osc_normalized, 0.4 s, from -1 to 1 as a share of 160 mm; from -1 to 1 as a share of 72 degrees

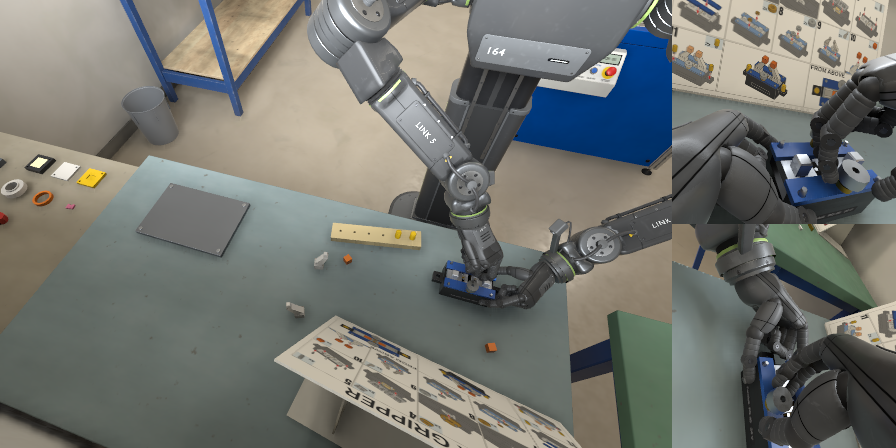R 485 -4 61, -1 -3 -100, 63 77 -3, 26, tips 13 20 104, 20 58 105, 5 59 105, -9 35 51, -18 34 46. L 511 34 30, 0 -85 -53, -100 0 0, 35, tips 12 -7 105, 12 -72 105, 5 -37 53, -8 -36 47, -19 -35 43. Base. Camera 855 -163 677, -52 -17 -84, -30 95 -1

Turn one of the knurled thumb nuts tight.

[0.008, 0.025, -0.002, 0.005, -0.004, 0.141, 0.32, -0.001, -0.007, 0.000, 0.000, 0.011, 0.000, 0.000, 0.000, 0.000, 0.001, -0.005, 0.020, 0.000, -0.002, 0.006, 0.000, 0.000, 0.000, 0.000, 0.000, 0.000, 0.49, -0.007, 0.001, -0.006, 0.000, 0.000, 0.000, 0.000, 0.000, 0.000, 0.000, 0.000, 0.000, 0.000, 0.000, 0.000, 0.000, 0.000, 0.000]
